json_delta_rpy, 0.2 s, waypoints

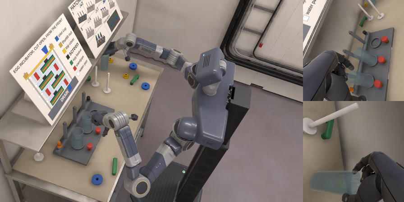R 684 -353 983, 32 -39 -86, 79 61 2, 31, tips 15 14 124, 15 77 125, 7 44 67, -9 40 59, -21 39 54. L 462 267 1114, 15 9 -98, -67 74 -3, 42, tips 15 -7 124, 15 -86 125, 6 -43 74, -9 -40 66, -21 -39 59. Base. Camera 185 1097 2344, 6 -66 -75, -94 -28 17

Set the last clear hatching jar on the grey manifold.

{"right": {"position": {"x": 0.1, "y": -0.3, "z": 13.2}, "grip": 0.17, "thumb": {"thumb_x": 1.8, "thumb_y": 27.3, "thumb_z": -6.0}, "index": {"index_x": 2.9, "index_y": -26.6, "index_z": -6.8}, "middle": {"middle_x": 0.0, "middle_y": 0.0, "middle_z": -0.1}, "ring": {"ring_x": -0.1, "ring_y": 0.2, "ring_z": -0.4}, "little": {"little_x": 0.5, "little_y": -0.1, "little_z": 0.1}}, "left": {"position": {"x": -0.1, "y": 0.0, "z": 0.0}, "thumb": {"thumb_x": 0.0, "thumb_y": -0.1, "thumb_z": 0.0}, "index": {"index_x": 0.1, "index_y": 0.6, "index_z": 0.0}, "middle": {"middle_x": 0.0, "middle_y": 0.0, "middle_z": 0.1}, "ring": {"ring_x": 0.0, "ring_y": 0.0, "ring_z": 0.1}, "little": {"little_x": 0.3, "little_y": -0.1, "little_z": -0.3}}}
